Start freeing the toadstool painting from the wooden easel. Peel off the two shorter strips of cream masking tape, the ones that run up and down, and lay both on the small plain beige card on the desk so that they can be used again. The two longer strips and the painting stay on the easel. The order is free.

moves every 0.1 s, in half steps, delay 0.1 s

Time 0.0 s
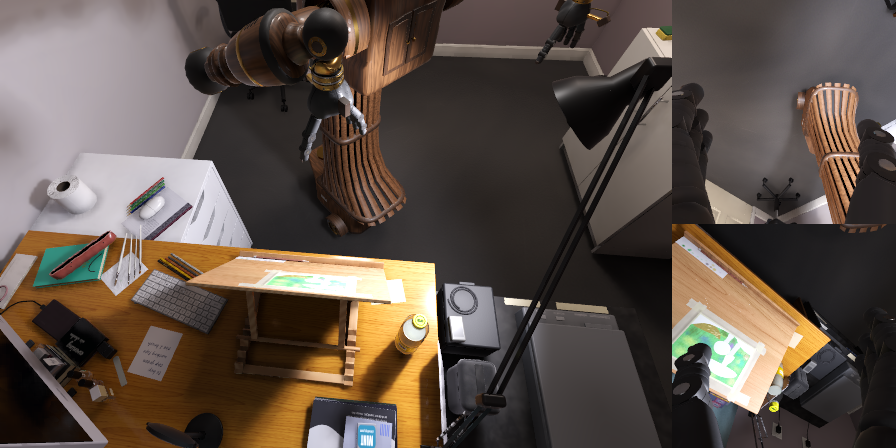C558 R494638393500600500578500563126t500425645i523574647m500574647r477574647e425618427 L667664511500600500423500437126t500576645i523426647m500426647r477426647e642561581

hold
Ri500503499r500503499
Ri500511495r500511495
Ri500520489r500520489
Ri500519489r500519489
Ri500516489r500516489
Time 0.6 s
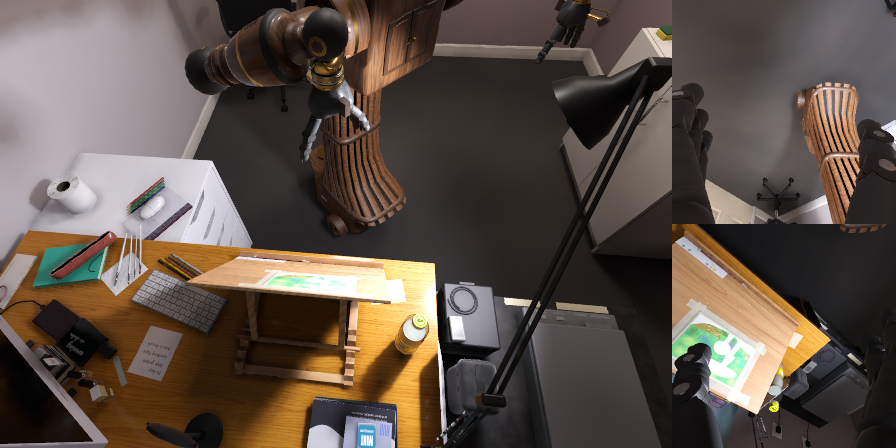C558 R494638393500600500578500563126t500425645i523588640m500574647r477588640e425618427 L667664511500600500423500437126t500576645i523426647m500426647r477426647e642561581

Ri500511491r500511491
Ri500507494r500507494
hold
hold
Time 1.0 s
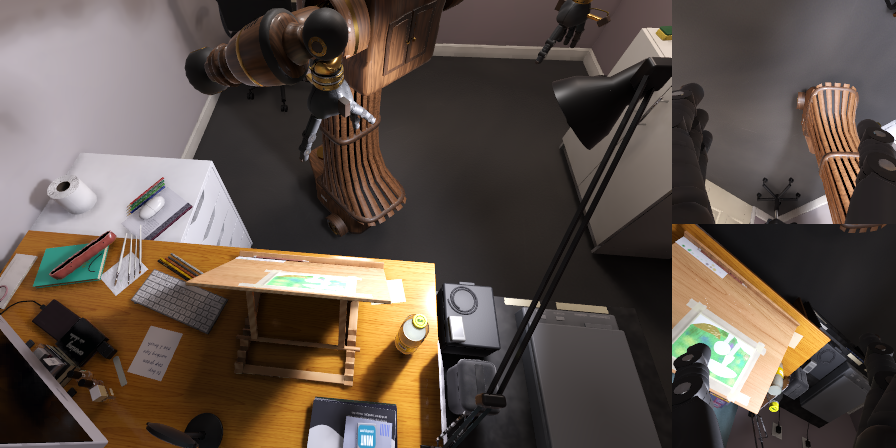C558 R494638393500600500578500563126t500424645i523602630m500574647r477602630e425618427 L667664511500600500423500437126t500576645i523426647m500426647r477426647e642561581

R500496500e500498500 L500496500
R500488500e500490500 L500488500e500490500
R500478500e500478500 L500478500e500480500
R499468501e500468500 L499468501e500470500
R499458501e494434514 L499460501e499462501
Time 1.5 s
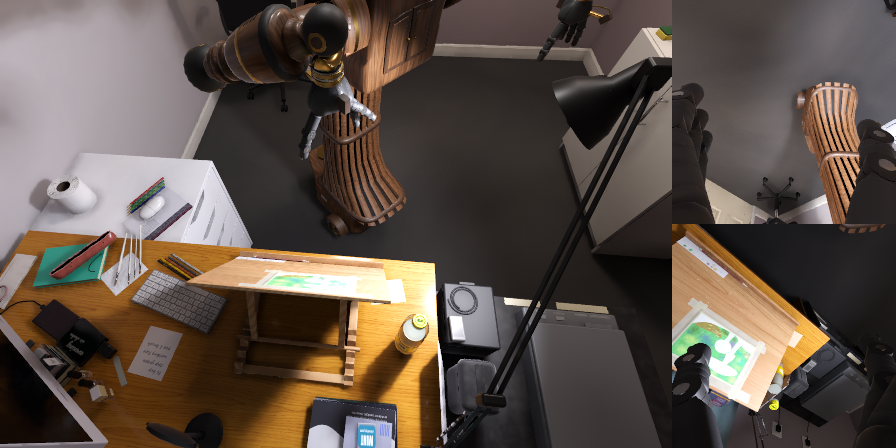C558 R494636393500600500578500563126t500424645i523602629m500574647r477602629e425616427 L667661511500600500422500437126t500576645i523426647m500426647r477426647e642559580

R501450501e488396529 L499452501e496458501
R501448501e493402525 L501448501e496456501
R501454501e498442507 L501454501e499458501
R501460499e500468497 L500460500e500460500
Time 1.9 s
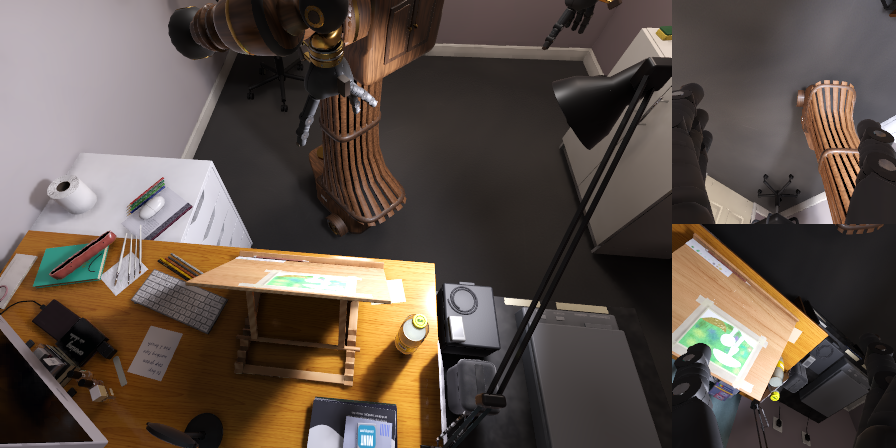C558 R494625393499600500578500563126t500424645i523602629m500574647r477602629e423597431 L667651511500600500422500437126t500576645i523426647m500426647r477426647e641549581

R500462497e500466497 L499462499e501460499
R499460499e500458500 L499460499e500460500
R500460500e501464499 L500462500e501460499
R500458503e500466497 L500460503e501460499
